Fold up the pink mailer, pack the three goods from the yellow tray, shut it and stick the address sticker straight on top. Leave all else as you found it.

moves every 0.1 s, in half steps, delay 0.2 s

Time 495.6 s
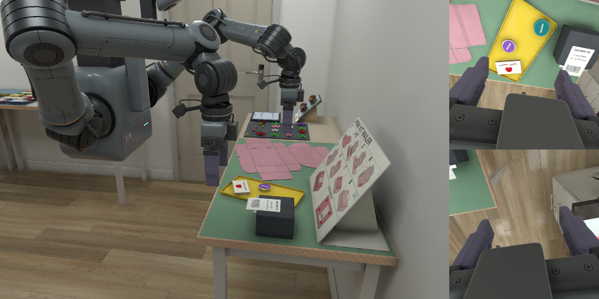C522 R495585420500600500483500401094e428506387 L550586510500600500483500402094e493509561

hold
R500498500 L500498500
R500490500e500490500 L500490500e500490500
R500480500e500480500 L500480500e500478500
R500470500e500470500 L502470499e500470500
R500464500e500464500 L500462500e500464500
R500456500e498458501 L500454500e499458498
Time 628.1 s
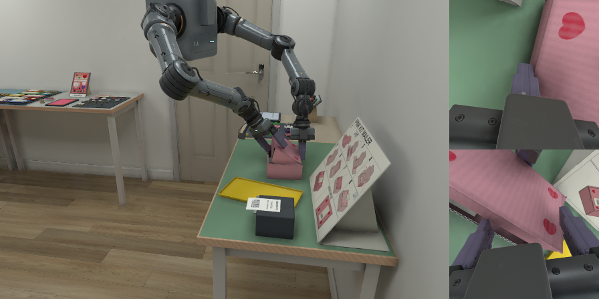C522 R552627564559581495552457426094e465547505 L580641569502596472400504508000e566535651

R503502498501502509500
hold
hold
R500510500501502512500
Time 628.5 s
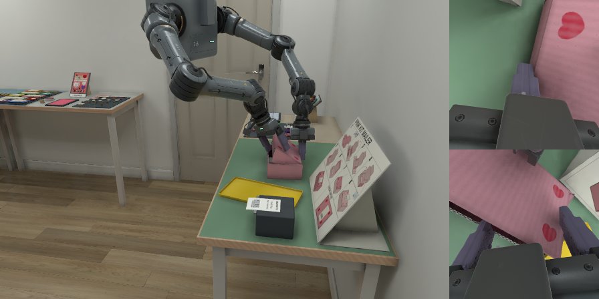C522 R553628564547588497558467425094e471549509 L580641569502596472400504508000e566535651

R497520500501502526500
R491524501502502530500
R481526504503502529500
R478524503505502531500
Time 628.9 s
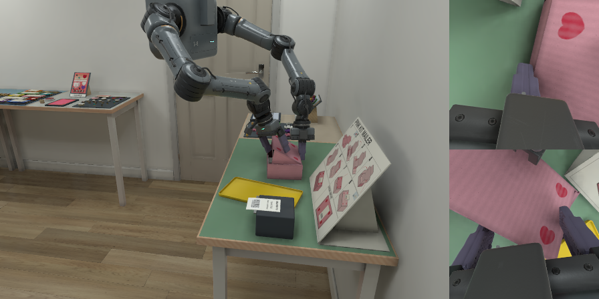C522 R553630563538592497560472425094e475549512 L579641569502596472400504508000e566535651

R480518502506502533500e546492527
R485514503506502533500e550482526 L503500500
R488514501506502530500e550476526 L506500501
R491516501506502525500e544476525 L507500500
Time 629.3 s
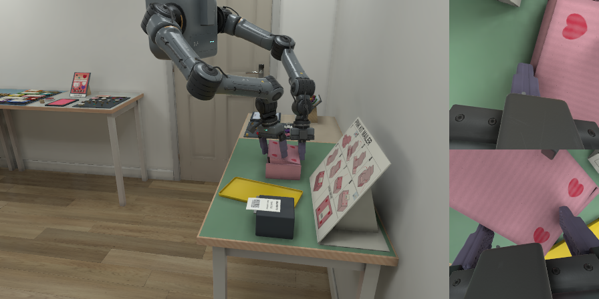C522 R550634564520598497564485425094e484549517 L579641569501596472400504508000e566535651

R493514500502502520500e539480524 L507500500
R496510501502500513500e523488516 L504500499
R497506500
R497506500501500502500
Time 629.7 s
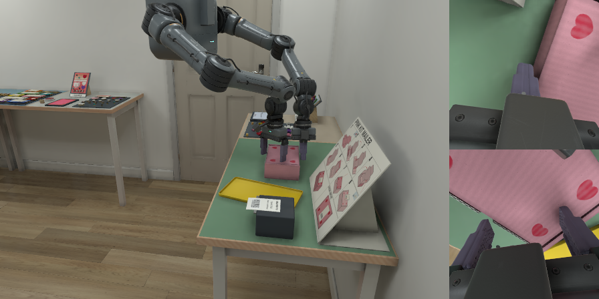C522 R548636564499600500565501424094e494544523 L581641569501596472400504508000e566535650

hold
R497502495500500500460 L500496500
R490474478498498490460e480472461 L500476500
R481448455491496477460e455456429 L500454500
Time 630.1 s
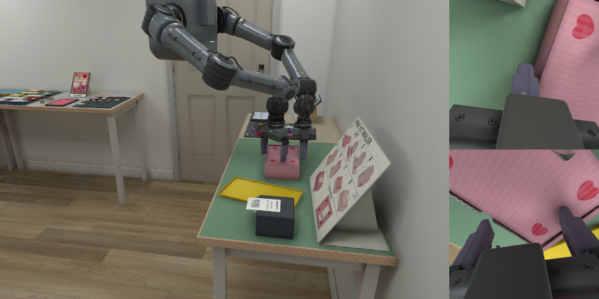C522 R548636564497600500565502424094e495543523 L581641569501596472400504508000e566535650

R475458432485494471500e436466425 L502444496
R469486424482492471460e424482433 L497446500501502502500
R466500416479490471462 L476454497508504501500
R465500412478490472500 L453462492516506501500
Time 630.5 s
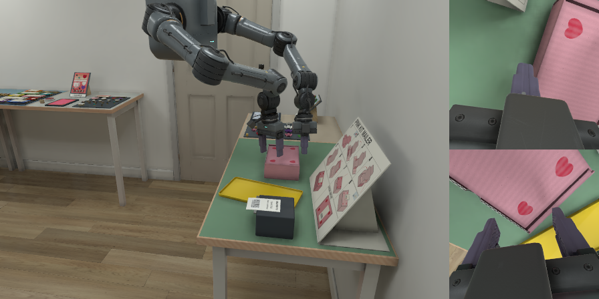C522 R545629555512599493566487426068e486537511 L581633569502596472400504508000e568530652

R465500412478490472500 L439466489518508502500
R466502416478490472500 L444470493517508503500
R467502421479490473500 L466482497511504502500
R469500424482490474500
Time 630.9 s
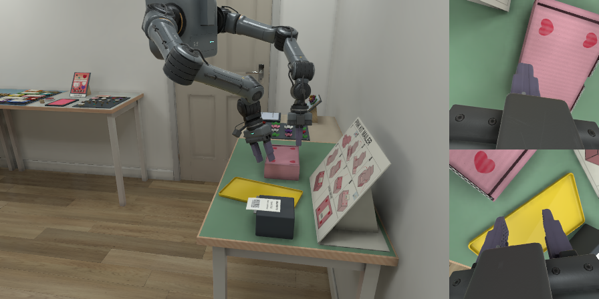C522 R537629536534592479566461436043e466534499 L572623568500598481401502512000e568525648

R470498426482492474500
R470498426482492474500
R469498424479490473500
R469498417478490472500
